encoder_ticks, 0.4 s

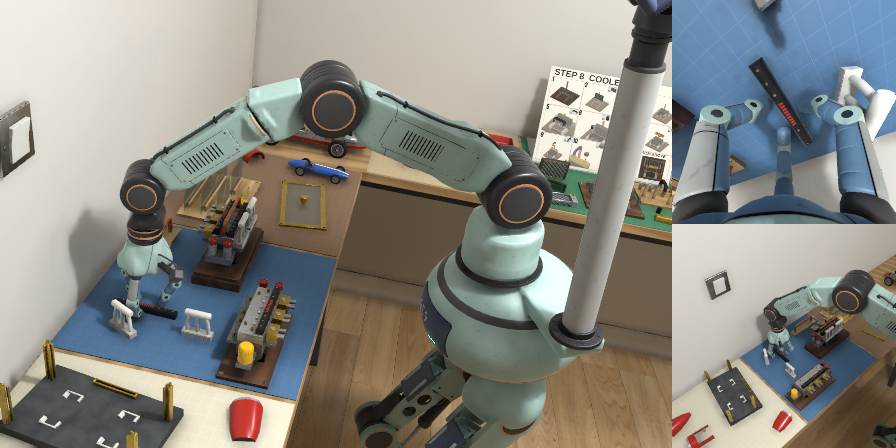R joints 6 54 66 1 51 -13, 614 -69 15, 1 0 -100, 99 12 1, 38, tips 0 -27 146, 23 13 147, -23 14 146. Torso joints 270. Base. Camera 589 962 851, -25 -81 -52, -97 21 14
2117,2666,2801,2058,2629,1898,38,0,-27,146,23,13,147,-23,14,146,270,0,0,2048

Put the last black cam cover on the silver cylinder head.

2117,2666,2801,2058,2629,1898,23,0,-18,147,15,9,147,-17,10,146,270,0,0,2048
